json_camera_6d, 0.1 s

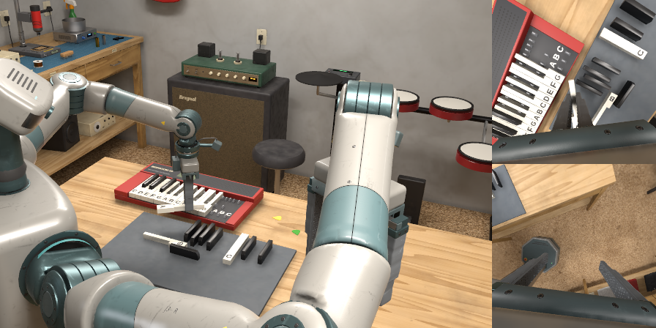R 151 161 827, -2 90 44, 63 35 -69, 128. L -171 122 1644, -3 90 43, 22 43 -88, 11. Base. Camera 1776, 2 -90 -44
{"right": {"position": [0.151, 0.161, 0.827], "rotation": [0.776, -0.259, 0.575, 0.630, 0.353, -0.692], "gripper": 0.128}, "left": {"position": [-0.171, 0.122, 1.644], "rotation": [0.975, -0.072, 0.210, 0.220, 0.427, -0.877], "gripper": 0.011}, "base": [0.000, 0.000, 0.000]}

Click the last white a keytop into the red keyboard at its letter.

{"right": {"position": [0.151, 0.162, 0.827], "rotation": [0.776, -0.259, 0.574, 0.630, 0.353, -0.692], "gripper": 0.128}, "left": {"position": [-0.130, 0.104, 1.683], "rotation": [0.796, -0.252, 0.550, 0.605, 0.361, -0.710], "gripper": 0.000}, "base": [0.000, 0.000, 0.000]}
